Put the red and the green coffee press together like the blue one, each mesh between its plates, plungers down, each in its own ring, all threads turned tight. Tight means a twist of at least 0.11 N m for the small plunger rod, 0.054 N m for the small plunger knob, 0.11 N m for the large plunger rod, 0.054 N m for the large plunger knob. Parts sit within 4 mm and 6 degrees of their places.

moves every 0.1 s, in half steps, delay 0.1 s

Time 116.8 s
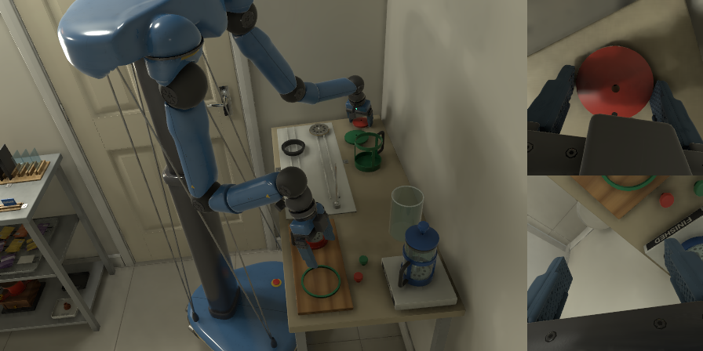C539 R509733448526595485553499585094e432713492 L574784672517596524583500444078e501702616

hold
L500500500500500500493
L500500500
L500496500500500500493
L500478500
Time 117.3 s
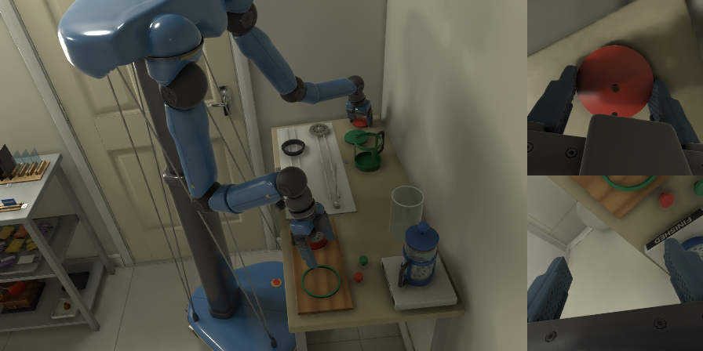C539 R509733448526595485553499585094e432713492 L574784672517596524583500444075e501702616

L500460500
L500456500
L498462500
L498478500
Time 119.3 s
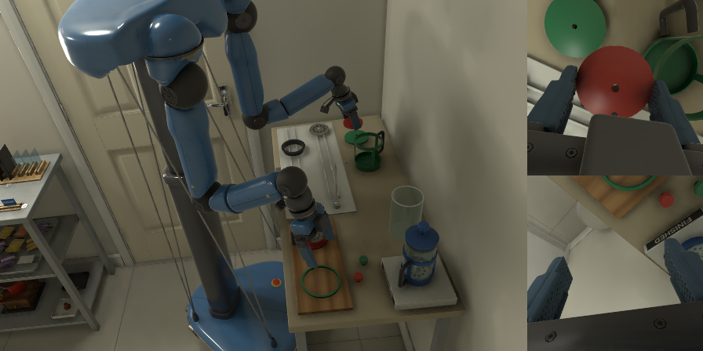C539 R509733448526595485553500585094e432713492 L555749618529595508523501403075e463713593

L457454388498542500500
L457456386498544500500
L457458386498544500500
L457460386498544500500
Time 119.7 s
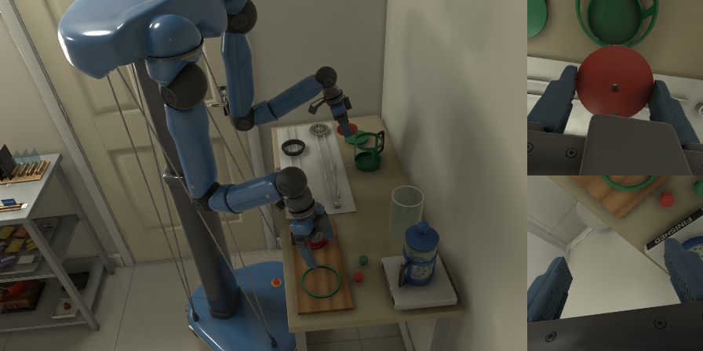C539 R509733448526595485553499585094e432712492 L546739593530595498491500400075e454712593

L457462384500544500500
L454466382500544502500
L454468382498544502500
L454470382498544500500
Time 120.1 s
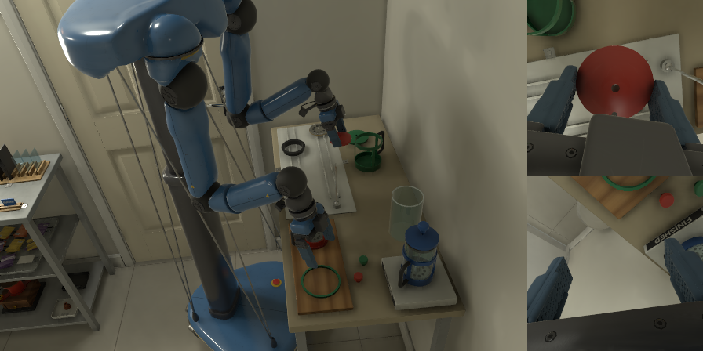C539 R509733448526595485553499585094e432713492 L536731568527596489460501409075e453712598

L454474382498544500500
L454480380498546500500
L452484379498546502500
L452488379498546502500
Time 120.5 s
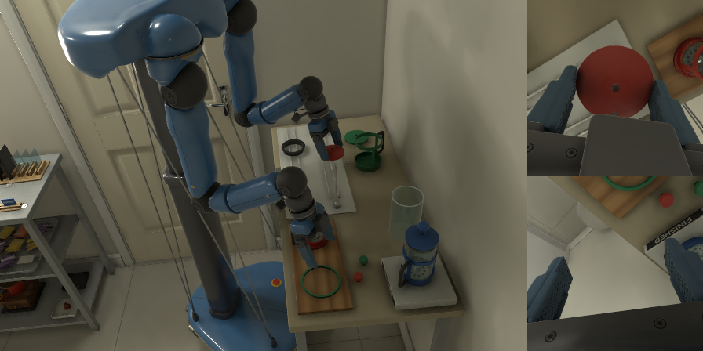C539 R509733448526595485553500585094e432713492 L526727542522596481432501427075e461712597

L452494381498546500500
L453500385498544500500
L456504392498542502500
L464508415498534502500
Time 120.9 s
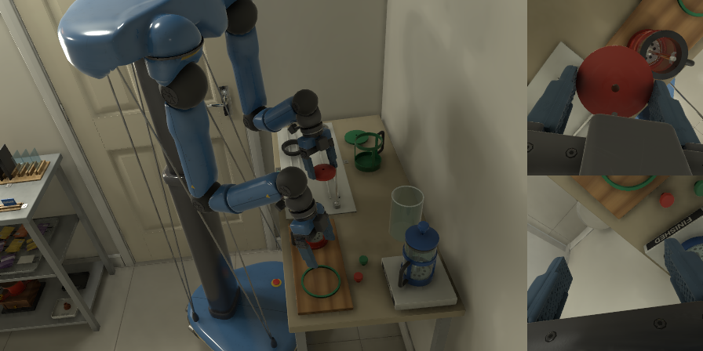C539 R509733448526595485553499585094e432713492 L516727517514596474412500453075e469712588

L475508440498524500500
L486504468500514500500
L496500491500504500500
hold
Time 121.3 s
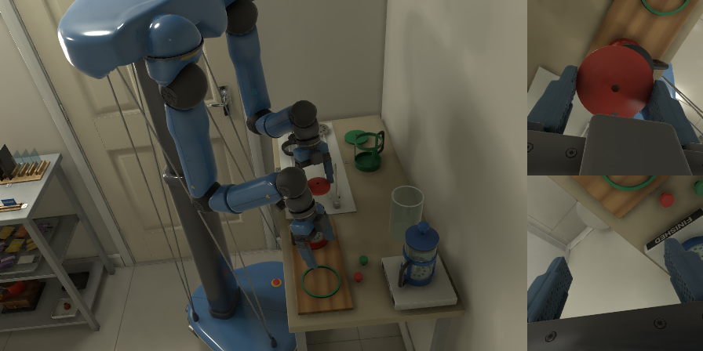C539 R509733448526595485553499585094e432712492 L513728509511596473407500464075e471712584

hold
hold
hold
hold
L502500500
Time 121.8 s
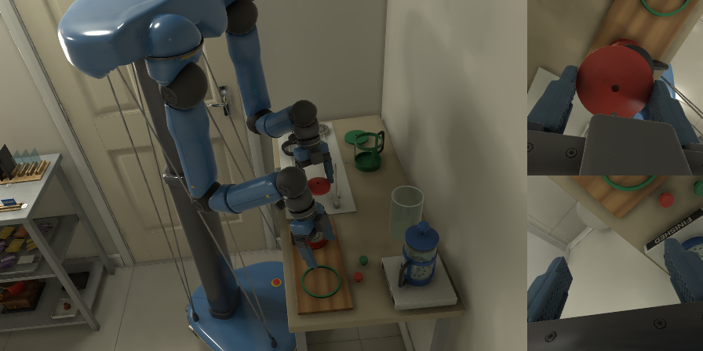C539 R509733448526595485553499585094e432713492 L513728509511596473407500464075e471712584

hold
hold
hold
L482516491
L467532486
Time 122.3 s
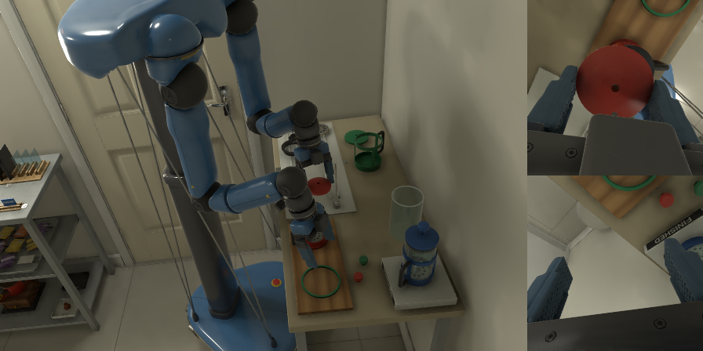C539 R509733448526595485553499585094e432712492 L513729508511596473407500463075e471712585

L467534488
L476528492
L489520496
L498512498
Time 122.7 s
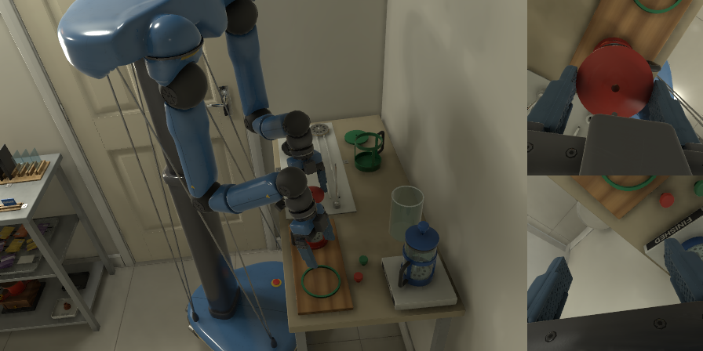C539 R509733448526595485553499585094e432713492 L507735506511596473407500464075e469712587

L500508500
L500508500
L500512500
L500512500
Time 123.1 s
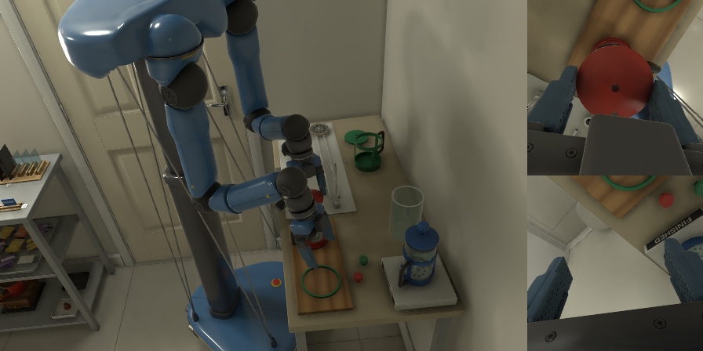C539 R509733448526595485553499585094e432713492 L507738506511596473407500464075e468712588

L500506500
hold
L500500500
hold
L500502500
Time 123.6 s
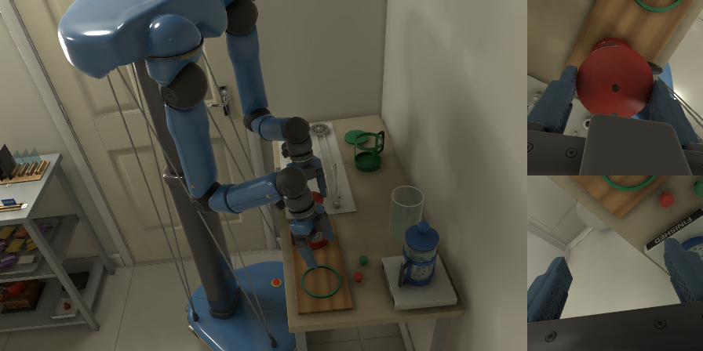C539 R509733448526595485553499585094e432713492 L507739506511596473407500464075e468712589

L500518502502500502500
L500532502507500503500
L500530502513500506500
L500520502518500507500
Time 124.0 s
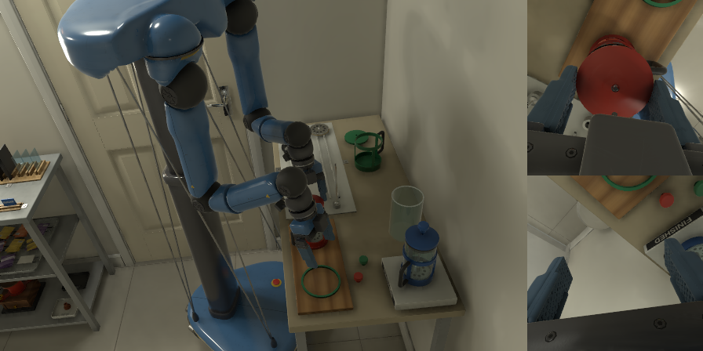C539 R509733448526595485553499585094e432713492 L507745506508597478407500464075e469712587

L500512500
L500508498504500501500
L500504498
L501500494
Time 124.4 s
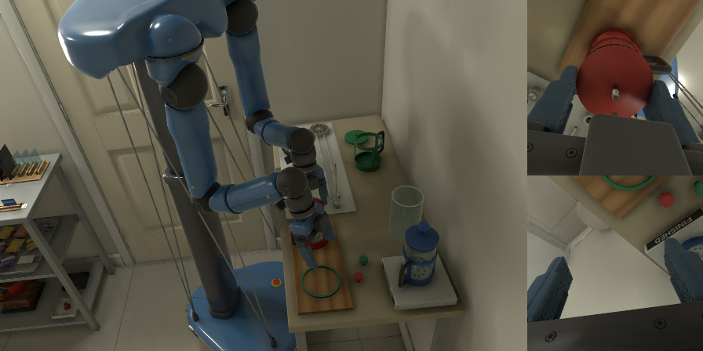C539 R509733448526595485553499585094e432713492 L507747506506598483407500464075e470712584

L501500496
L502502498
L502504500493500497500
L500506502487500496500
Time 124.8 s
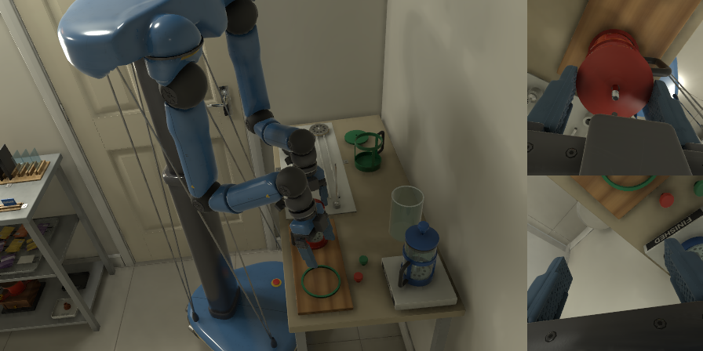C539 R509733448526595485553499585094e432712492 L507747505507598481407500464075e470712585

L497508505485500495500
L495508505487500494500
L496504503491500496500
hold
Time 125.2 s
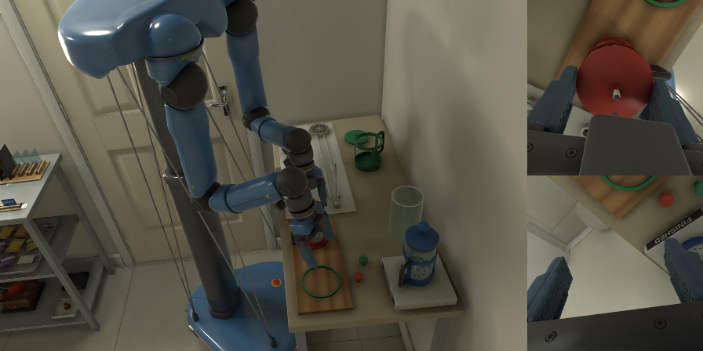C539 R509733448526595485553499585094e432712492 L507749506511595472407500463075e466713591

L500502500
hold
hold
hold
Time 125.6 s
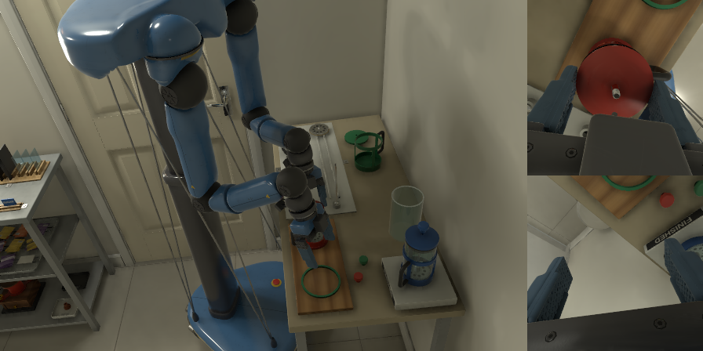C539 R509733448526595485553499585094e432712492 L507749506511595472407500463075e466713592

L500502502500500502513
hold
L498502500
hold
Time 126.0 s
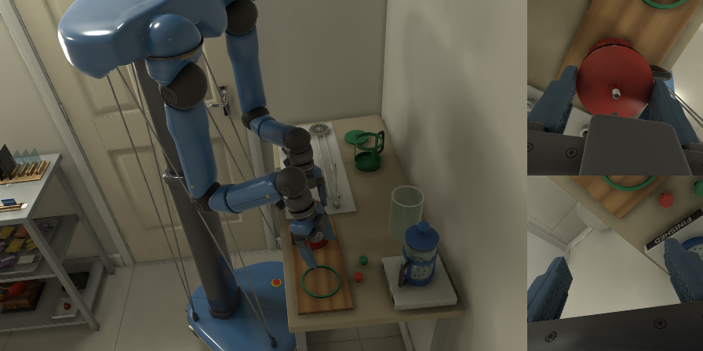C539 R509733448526595485553499585094e432712492 L507749506510595472407499463078e466713592

hold
hold
R502502502500498500500 L500494502
R521522513501492506500 L497470509
R541546523503484514460 L499448516500498498500
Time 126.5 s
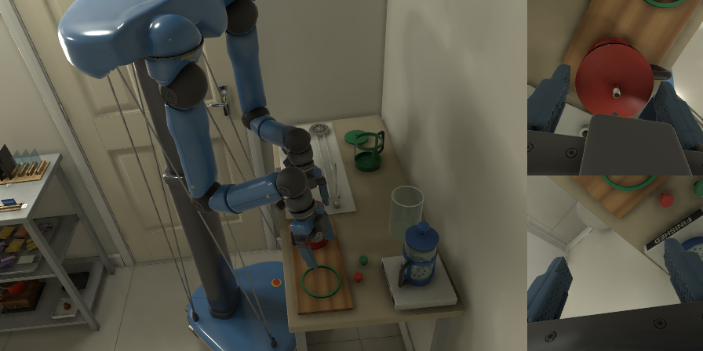C539 R510734448525596485552500586094e433713491 L507748506510596472407499463088e466713592

R554568529503478518460 L520448533497490496500
R559584532506476519460 L546456553495478497500
R559590534507476517500 L566464573495468495500
R557592532507474517470 L577466588495460493500
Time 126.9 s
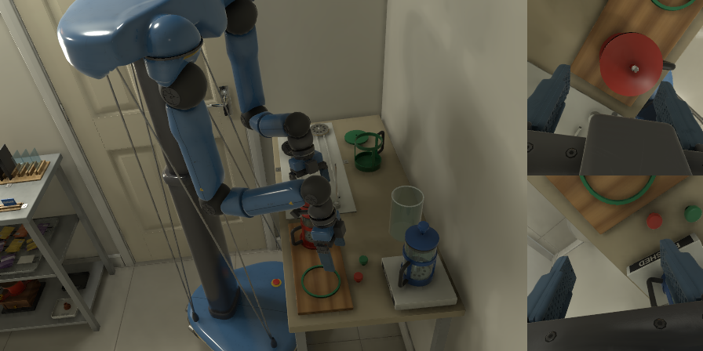C539 R520747454515598490539503592079e440713488 L511738513514595471410500456088e465713594

R550590530507476515500 L576466596496456491500
R546582528508478513500 L573466601496456491500
R536564522506482511500 L568470608498458490500
R525544514505488507500 L563472613501458492500
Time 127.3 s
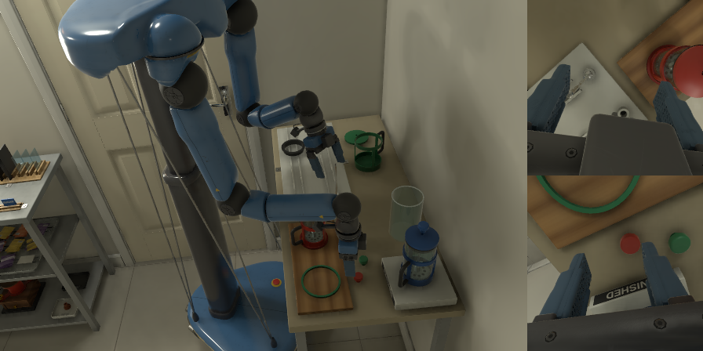C539 R533769461502600498519501598049e456710484 L529729537530592475431503427088e458712600

R512522508503494504500 L555472614501456492500
R502506502500498500500 L548472617503456493500
L543474622503456495500
L539476625501456496500
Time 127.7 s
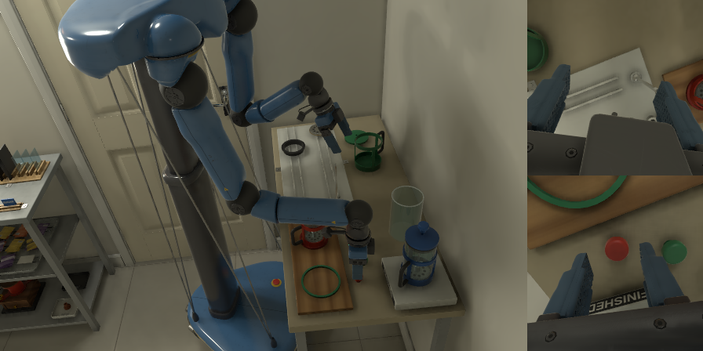C539 R535774463500600500515500599049e458710484 L541723563541590487458506409088e455712598

L531480625501456496500
L525482626502458498500
L516484623500460500500
L509486614498462502500
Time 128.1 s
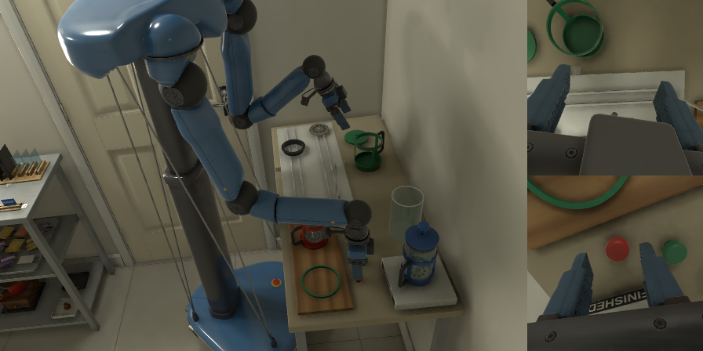C539 R535774463500600500515500599049e458710484 L547719590544590500489506401088e456712594

L502490591497468505500
L500492565499478504500
R500500500 L500496535500488502500
L500500510500496500500
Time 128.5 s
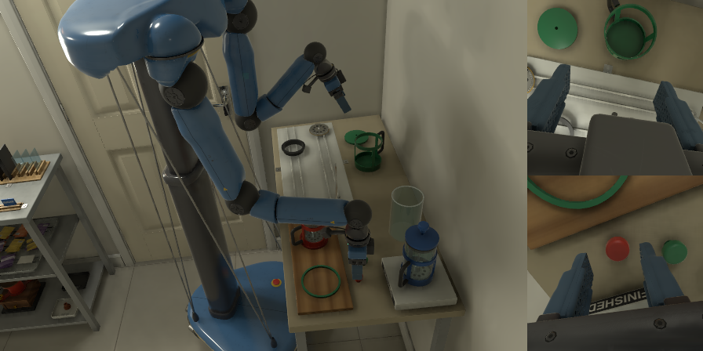C539 R535774463500600500515500599049e458710484 L547717608541591507509503401088e461713593

hold
hold
R504518501
R507536503
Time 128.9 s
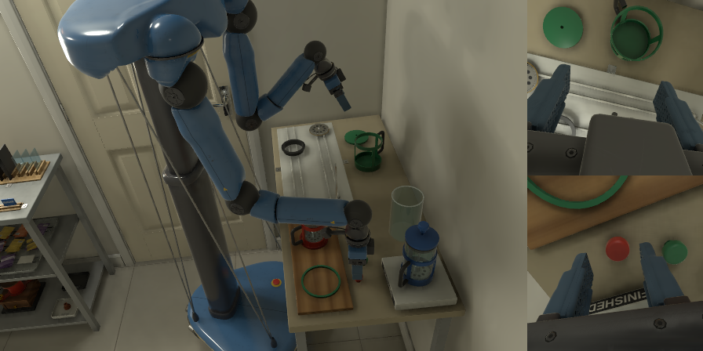C539 R535774463500600500515500599049e458710484 L547717608541591507510503401088e461712593

R504538501
R502534500
R500530500
R500526500502500500460
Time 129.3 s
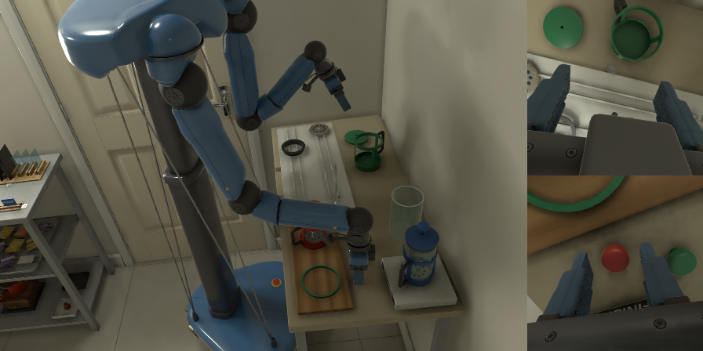C539 R536782463500600500515500599049e460709483 L547717608541591507510503401088e460712593

R500514500500500500460
R500504500500500500460
hold
hold
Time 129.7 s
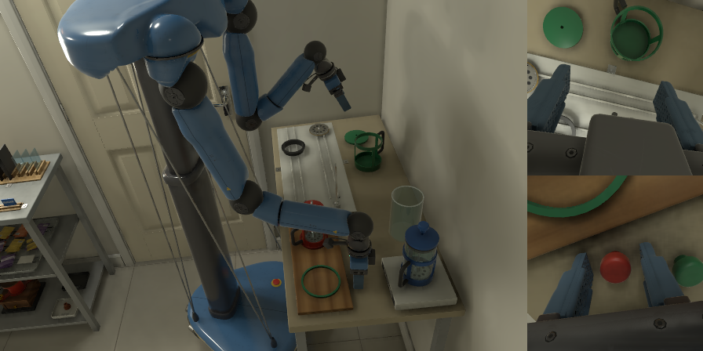C539 R536785463500600500515500599042e461709483 L547717608541591507510503401088e460712593

R500498500500500500465
hold
hold
R498496500
